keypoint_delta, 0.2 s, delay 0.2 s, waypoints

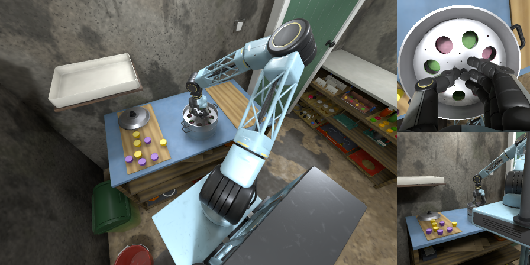R 9 773 748, 11 99 13, 99 -11 4, 17, tips 0 -19 175, 30 16 177, 0 21 178, -30 15 177. Camera 926, 0 80 60, 100 0 0

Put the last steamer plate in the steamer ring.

R499497500483502499518498501t500488500i500511501m500510500r500511501
